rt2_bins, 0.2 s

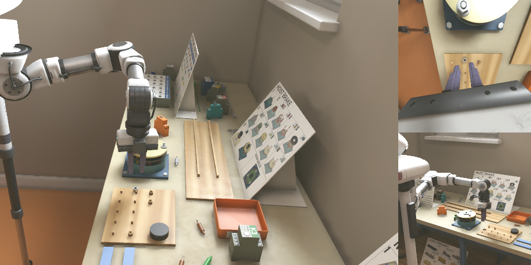R 655 -259 89, 0 0 -100, 98 21 0, 21. Base. Camera 692 -1167 684, 13 88 -45, 99 -9 11

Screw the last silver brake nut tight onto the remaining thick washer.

0 128 126 108 128 128 148 206 128 128 128
